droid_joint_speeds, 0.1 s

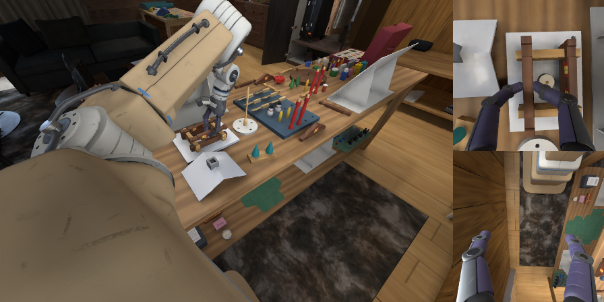R joints 148 16 -120 99 -71 50 78, 367 -177 305, 0 0 -100, 0 100 0, 126, tips 0 -74 146, 0 74 147. L joints 114 20 134 70 38 55 78, 337 573 80, -34 4 -94, 2 100 4, 12, tips 0 14 146, 0 -15 146. Torso joints 440. Base. Head 55 45. Camera 74 69 537, 40 58 -71, 82 -57 0

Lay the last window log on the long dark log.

[0.00, 0.00, 0.00, 0.00, 0.00, 0.00, 0.00, 0.00, 0.000, 0.000, 0.000, 0.000, 0.000, 0.000, 0.00, 0.00, 0.00, 0.00, 0.00, 0.00, 0.00, 1.00, 0.000, 0.049, 0.019, 0.000, -0.068, 0.038, 0.000, 0.000, 0.000, 0.00, 0.00, 0.00]
